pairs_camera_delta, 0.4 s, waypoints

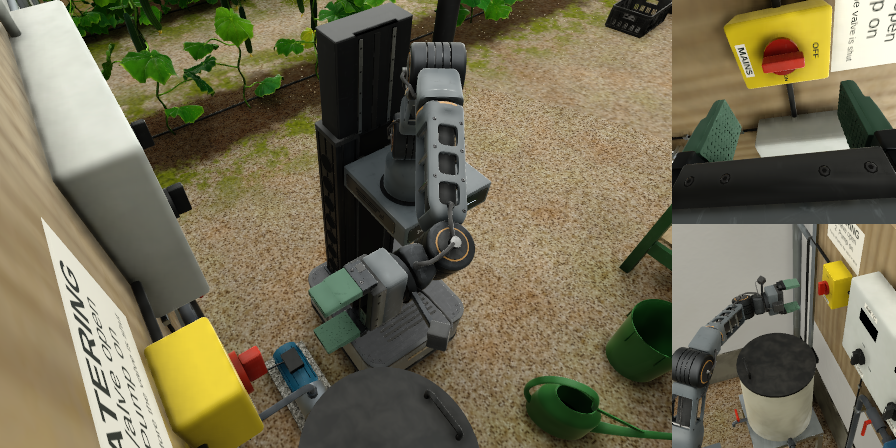R -12 119 539, -84 43 -33, -2 -63 -78, 94. Camera 1742, -3 -64 -77

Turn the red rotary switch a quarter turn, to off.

position x=+12 y=-6 z=+5 rotation rx=+0.1 ry=+0.2 rz=+0.0
